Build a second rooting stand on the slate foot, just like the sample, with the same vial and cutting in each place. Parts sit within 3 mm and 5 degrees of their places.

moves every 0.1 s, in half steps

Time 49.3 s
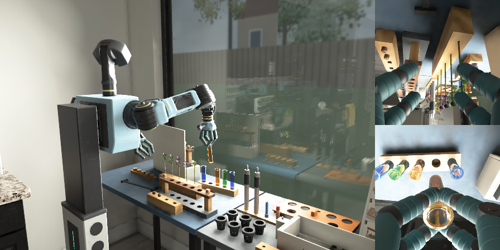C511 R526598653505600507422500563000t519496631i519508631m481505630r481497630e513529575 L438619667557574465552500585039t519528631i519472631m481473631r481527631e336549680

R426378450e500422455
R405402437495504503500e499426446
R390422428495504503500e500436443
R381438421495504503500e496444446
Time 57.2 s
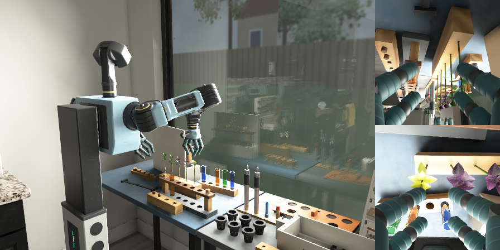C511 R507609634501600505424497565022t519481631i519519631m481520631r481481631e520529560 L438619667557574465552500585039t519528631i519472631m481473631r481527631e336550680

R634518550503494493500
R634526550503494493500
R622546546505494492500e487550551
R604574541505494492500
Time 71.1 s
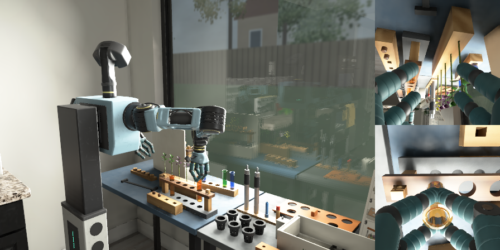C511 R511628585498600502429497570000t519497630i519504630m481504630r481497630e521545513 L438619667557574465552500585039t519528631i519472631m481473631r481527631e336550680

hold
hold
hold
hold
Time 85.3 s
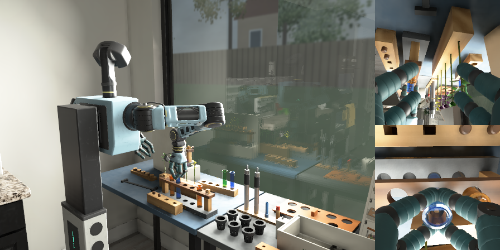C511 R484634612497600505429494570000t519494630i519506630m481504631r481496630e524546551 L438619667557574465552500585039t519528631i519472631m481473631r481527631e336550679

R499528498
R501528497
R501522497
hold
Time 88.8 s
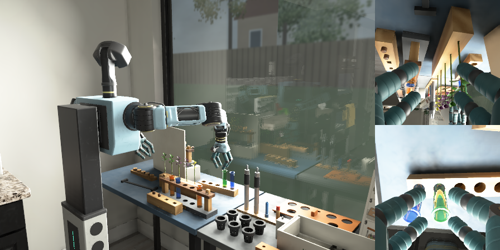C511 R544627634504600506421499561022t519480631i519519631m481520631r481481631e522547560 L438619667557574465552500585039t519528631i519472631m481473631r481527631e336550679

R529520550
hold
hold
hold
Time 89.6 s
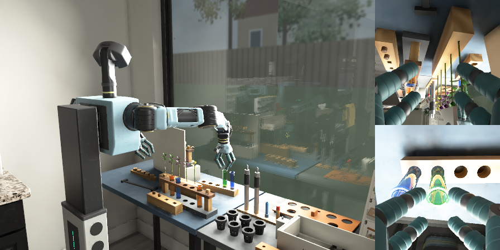C511 R548630640506599508420500560022t519480631i519519631m481520631r481481631e519551567 L438619667557574465552500585039t519528631i519472631m481473631r481527631e336551679

R496534498
R498548497
R498546497
R498532497
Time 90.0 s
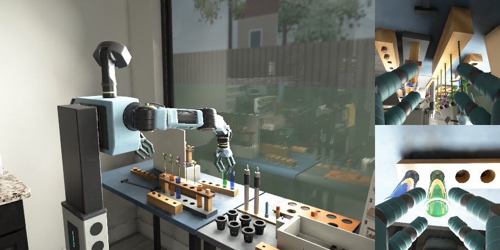C511 R548636640506600508420500560022t519480631i519519631m481520631r481481631e518555569 L438619667557574465552500585039t519528631i519472631m481473631r481527631e336551679

hold
hold
Rt500505500i500494500m500495500r500504500
hold
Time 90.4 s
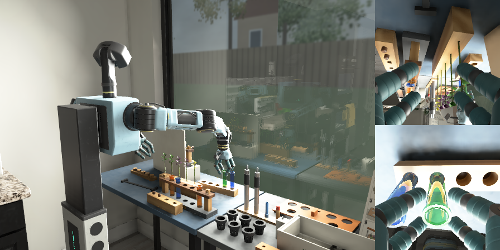C511 R548638640506599508420500560020t519481631i519518631m481519631r481481631e518556569 L438619667557574465552500585039t519528631i519472631m481473631r481527631e336551679

Rt500505500i500494500r500505500
Rt500506500i500494500m500495500r500505500
Rt500505500i500494500m500495500r500504500
Rt500506500i500494500m500495500r500505500
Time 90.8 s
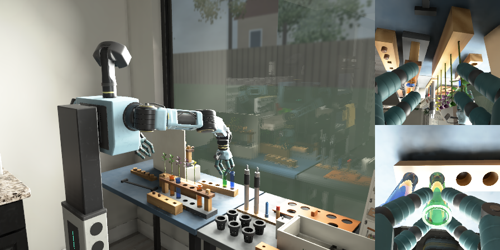C511 R548638640506599508420500560006t519489631i519511631m481513631r481487631e518556569 L438619667557574465552500585039t519528631i519472631m481473631r481527631e336551679

Rt500506500i500494500m500495500r500505500
Rt500506500i500495500m500495500r500505500
Rm500495500r500505500
Rt500502499i500496498m500497499r500503499
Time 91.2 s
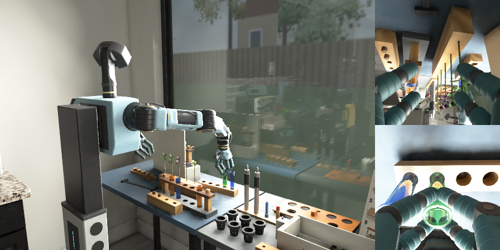C511 R548638640506599508420500560000t519494632i519507632m481509632r481491631e518556569 L438619667557574465552500585039t519528631i519472631m481473631r481527631e336551679

Rt500505496i500491495m500493496r500507496
Rt500508495i500486493m500488494r500511494
Rt500509496i500486493r500511494
Rm500490495
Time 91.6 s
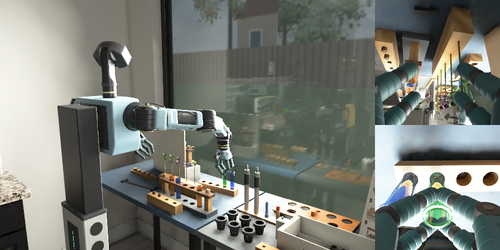C511 R548638640506599508420500560000t519494631i519506631m481506630r481493630e518556569 L438619667557574465552500585039t519528631i519472631m481473631r481527631e336551679

hold
Rm500490495
R499490498
R499472498
R499454498
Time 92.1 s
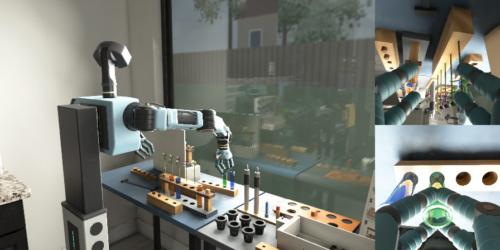C511 R548637640506599508420500560000t519494631i519506631m481506630r481494630e518555569 L438619667557574465552500585039t519528631i519472631m481473631r481527631e336551679

R500444496e507464489
R492432491
R484416482498502501500
R464414461498506504500
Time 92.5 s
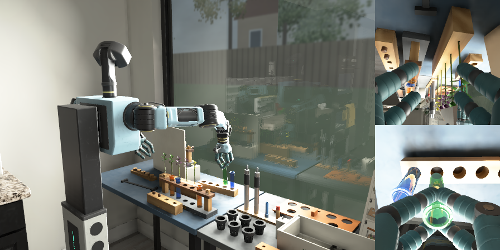C511 R547627639507599508420500561000t519494631i519506631m481506630r481494629e520549565 L438619667557574465552500585039t519528631i519472631m481473631r481527631e336550679

R439426437496506505500r500510496
R418446415496508505500
R405460402494508506500e519460403
R399468396494508506500e513466404
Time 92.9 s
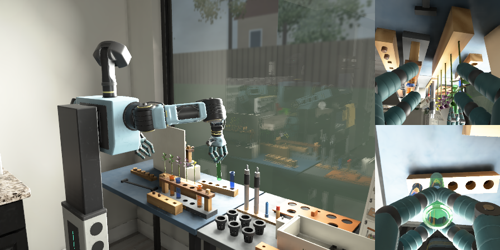C511 R536617629505600507423500564000t519494631i519506631m481506630r481494630e524541552 L438619667557574465552500585039t519528631i519472631m481473631r481527631e336550679

R396470396494508506500e506472413
R396472396493506507500e502480413
R397472397493506507500e498486418
R397474397493506507500e495492421
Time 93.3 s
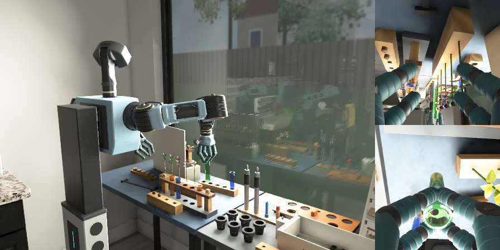C511 R520612613503600504425500567000t519494631i519506631m481506630r481494630e525537537 L438619667557574465552500585039t519528631i519472631m481473631r481527631e336550679

R397474397494508506500e491496423
R408480407493506504500
R427492426493506504500
R449502449
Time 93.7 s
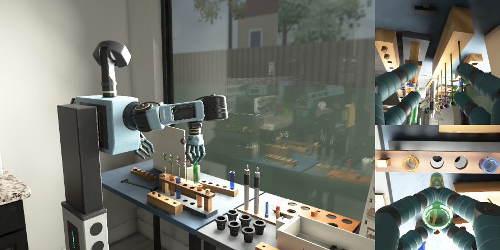C511 R507609599502600502428500569000t519494631i519506631m481506630r481494630e523536525 L438619667557574465552500585039t519528631i519472631m481473631r481527631e336550680

hold
hold
hold
R497500495
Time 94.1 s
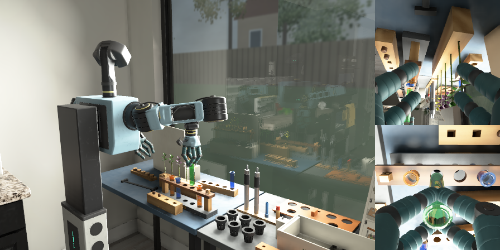C511 R502610595501600500429500570000t519494631i519506631m481506630r481494630e523537523 L438619667557574465552500585039t519528631i519472631m481473631r481527631e336550680

hold
hold
R499506498
R499514498
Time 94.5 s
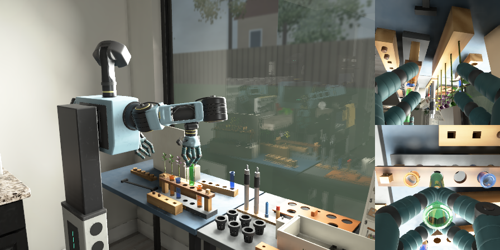C511 R502610595500600500429500570000t519494631i519506631m481506630r481494630e523537523 L438619667557574465552500585039t519528631i519472631m481473631r481527631e336550680

R499522498
R498528497
R498540497503500501500
R500552496
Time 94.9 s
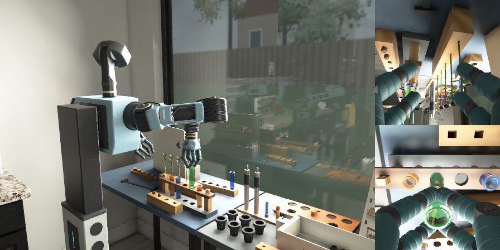C511 R502614595500600500428500570000t519494631i519506631m481506630r481494630e524539524 L438619667557574465552500585039t519528631i519472631m481473631r481527631e336550680

R498566494504500500500
R498574494504500500500
R498576494504500500500e504524510
R498568494504500500500e503520512
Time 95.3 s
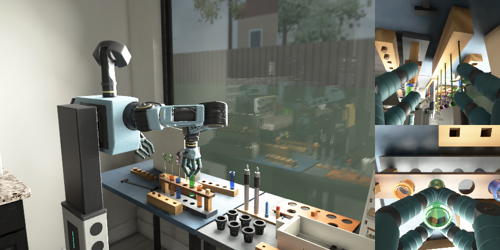C511 R502626594500600502429499570000t519494631i519506631m481506630r481494630e524543525 L438619667557574465552500585039t519528631i519472631m481473631r481527631e336550680

R498546494e503510508
hold
hold
R499502498
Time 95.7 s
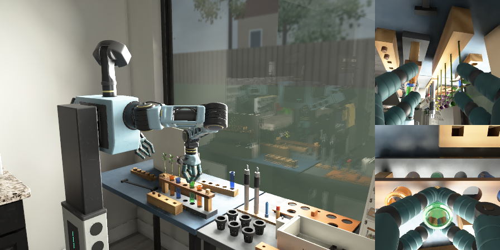C511 R502631594500600503428498570000t519494631i519506631m481506630r481494630e524544526 L438619667557574465552500585039t519528631i519472631m481473631r481527631e336550680

hold
hold
R498508501
R499516503
R499522503
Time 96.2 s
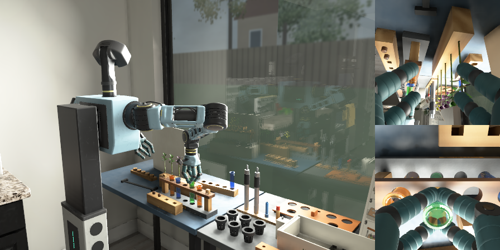C511 R502633594500600503429498570000t519494631i519506631m481506630r481494630e525545527 L438619667557574465552500585039t519528631i519472631m481473631r481527631e336550680

R500524500
R499526498
R499528498
R499522498
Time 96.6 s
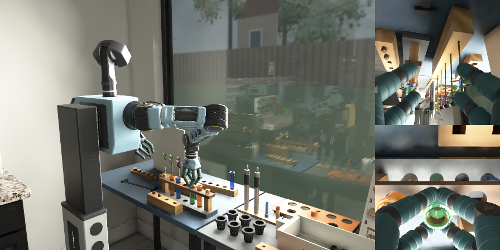C511 R502637594500600503429498570000t519494631i519506631m481506630r481494630e525546529 L438619667557574465552500585039t519528631i519472631m481473631r481527631e336550680

R499512498
hold
hold
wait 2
Rt499507496i500488494m500492496r500508496
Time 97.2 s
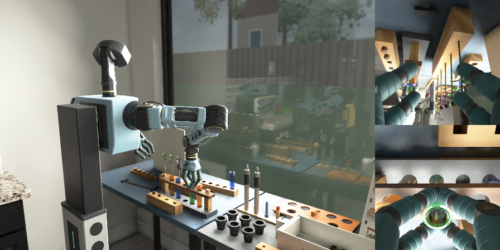C511 R502639594500600503428498570000t519494631i519506631m481506630r481494630e525547530 L438619667557574465552500585039t519528631i519472631m481473631r481527631e336550680

Rt499500499i500497498m500499499r500501499
Rt500492500i500507500m500508501r500493501
Rt500490500i500511500m500510501r500490501
Rr500491501
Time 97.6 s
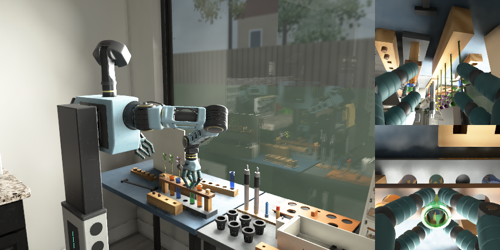C511 R502639594500600503429498570005t519488631i519510631m481511630r481489631e525547530 L438619667557574465552500585039t519528631i519472631m481473631r481527631e336550680

Rt500494501
Rt500496500
Rt500497501
R499490498t500494500i500503500m500504500r500497500
